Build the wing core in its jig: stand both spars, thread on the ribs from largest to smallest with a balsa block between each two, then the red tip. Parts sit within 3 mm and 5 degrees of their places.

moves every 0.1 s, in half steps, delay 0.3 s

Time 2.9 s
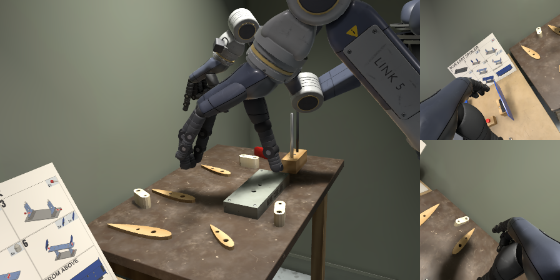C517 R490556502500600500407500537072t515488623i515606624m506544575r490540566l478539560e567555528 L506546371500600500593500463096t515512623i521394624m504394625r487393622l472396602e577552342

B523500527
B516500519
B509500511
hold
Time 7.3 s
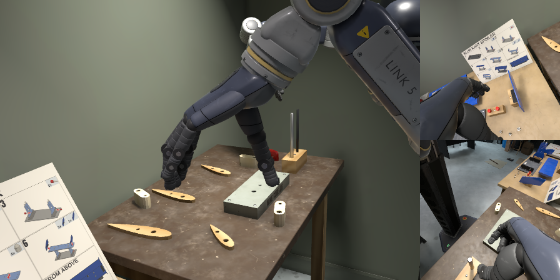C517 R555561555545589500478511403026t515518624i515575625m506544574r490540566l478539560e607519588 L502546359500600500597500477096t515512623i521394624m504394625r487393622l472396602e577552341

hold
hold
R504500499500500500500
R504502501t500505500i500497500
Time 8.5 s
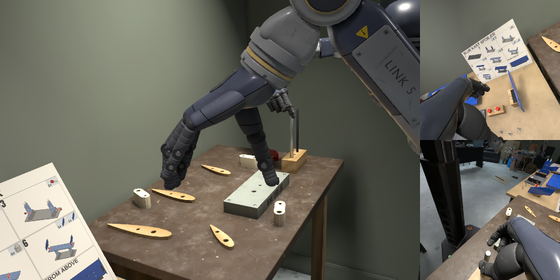C517 R562577555546588492483500401015t516526624i515569625m506544574r490540566l478539560e615528588 L502546359500600500597500477096t515512623i521394624m504394625r487393622l472396602e576552341

R502500500t500504500i500496500
Rt500504500i501495500
Rt500504500i501495500
Rt500504500i500496500
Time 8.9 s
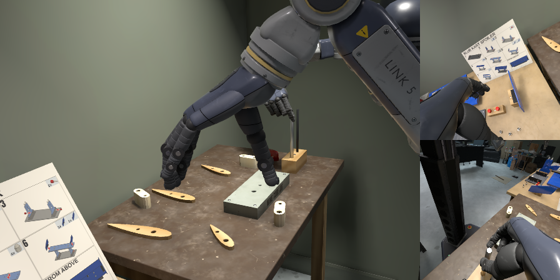C517 R562579555546588492483500401008t515531624i515565625m506544574r490540566l478539560e615528588 L502546359500600500597500477096t515512623i521394624m504394625r487393622l472396602e576552341

Rt500504500i500496500
Rt500504500i500495500
Rt500502499i500498499
Rt500506498i501494498m500500498r500500498l501500498
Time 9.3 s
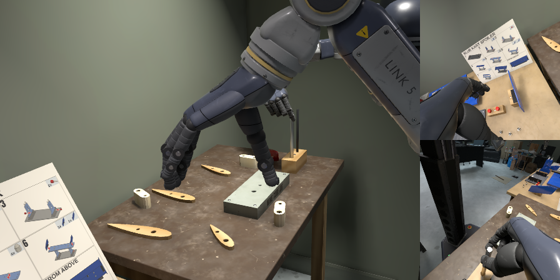C517 R562580555546588492483500401001t515535625i516560625m506544574r490540566l478539560e615528588 L502546359500600500597500477096t515512623i521394624m504394625r487393622l472396602e576552341

Rt501510496i502491496m500500497r500500497
Rm500500497r500500497l501500497
Rt501510497i501490497m500500497r500500497
Rt500503499i500498500m500500497r500500497l501500497
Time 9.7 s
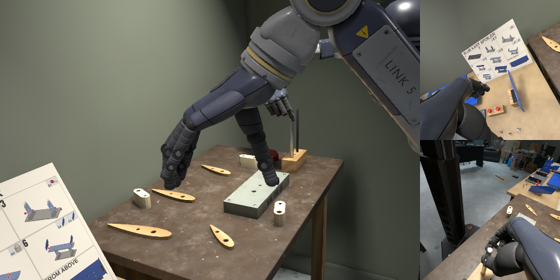C517 R562580555546588492483500401000t515536624i516558625m506544573r490540565l479539559e615528588 L502546359500600500597500477096t515512623i521394624m504394625r487393622l472396602e576552341

Ri500499500m500500497r500500497
Rt500501500i500501500m500500497l500500498
Rt499499501i499502501m500499505r500500505l500500504
Rt499501500i500499500m500499503r500501503l500500503
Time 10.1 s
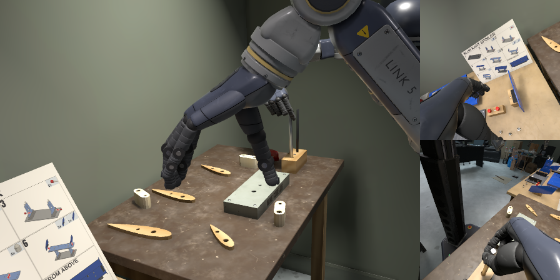C517 R562580555546588492483500401000t516540623i517553624m506544569r490540561l479539555e615528588 L502546359500600500597500477096t515512623i521394624m504394625r487393622l472396602e576552341

Rt499502499m500500501r500501501l500501501
Rt499503499m500500497r500501498l500501498
Rm500500497r500501497
Rl501498499
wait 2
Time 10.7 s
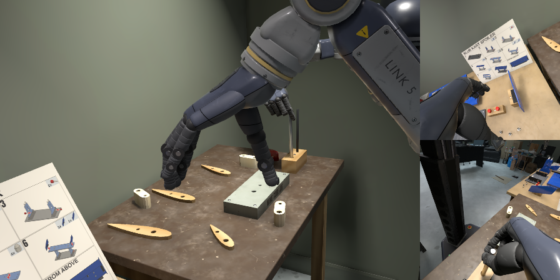C517 R562580555546588492483500401000t516540623i517554624m506543570r490541562l479540556e615528588 L502546359500600500597500477096t515512623i521394624m504394625r487393622l472396602e576552341

Rl501499499
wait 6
Rt499501500i500499500
Rt500501500i500499500
Rt500499500i500502500
Rt500497500i500503500
Rt500496500i500505500
Rt499490500i499509500m500500502r500500502l500500501
Rt499482500i499517501r500499503
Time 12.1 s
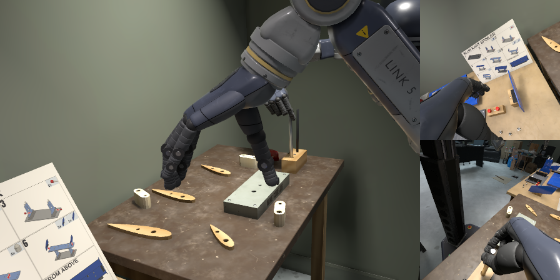C517 R562579555546588492483500401000t516539624i517554624m506543568r490541560l480538555e615528588 L502546359500600500597500477096t515512623i521394624m504394625r487393622l472396602e576552341

Ri499516501m500500502r500498503l500501504
Rm500500502r500499503l500501503
Rt500496500m500500504
Rr500500502
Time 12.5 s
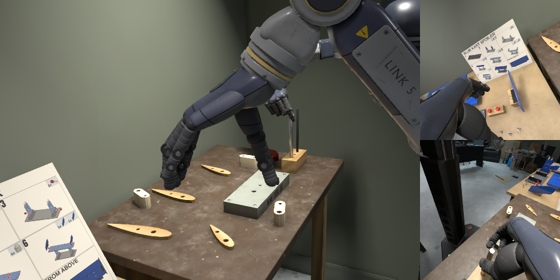C517 R562580555546588492483500401015t515525624i516568625m506543570r490541562l479537556e615528588 L502546359500600500597500477096t515512623i521394624m504394625r487393622l472396602e576552341

Rl500501501
hold
hold
hold
hold
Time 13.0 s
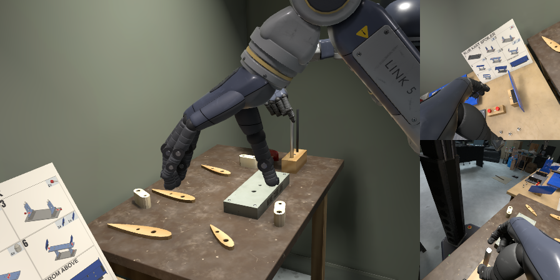C517 R562580555546588492483500401025t515518624i515575625m506543574r491540566l479539559e615528588 L502546359500600500597500477096t515512623i521394624m504394625r487393622l472396602e576552341

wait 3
R504482501
R504462501
R504440499
R502422500e502462500
R502412500e500454498
R502414500e497454496
